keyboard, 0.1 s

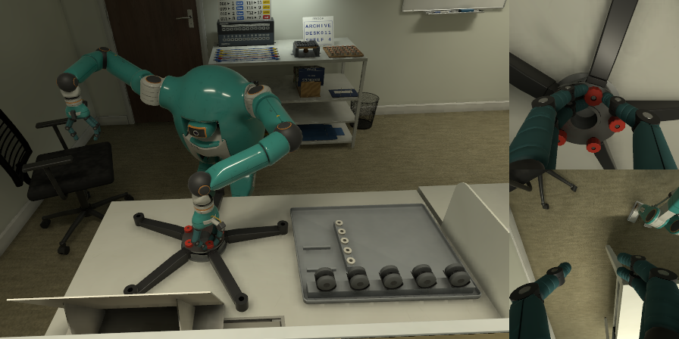R -728 680 1271, 0 100 -1, 100 0 4, 67, tips 0 -43 145, 12 41 147, -12 42 147. L -172 812 778, -1 100 -1, -71 -1 -70, 17, tips 0 19 145, 12 -16 146, -12 -15 145. Base. Camera 872, -2 56 83, 100 3 0

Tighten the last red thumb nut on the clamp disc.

L> w1 e11 x15
